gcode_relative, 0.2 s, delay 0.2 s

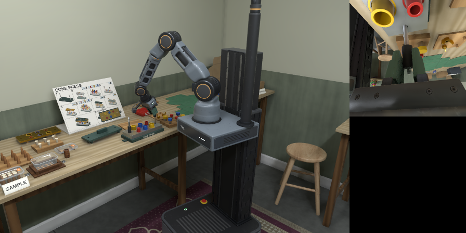R 185 -367 123, -46 -8 -88, 17 -99 0, 18. Base. Camera 973 1133 733, -50 -79 -35, -85 53 -1

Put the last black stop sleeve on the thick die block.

G91 G1 X-0.7 Y-0.3 Z-16.2 A0.0 B0.0 C0.0 S0.1
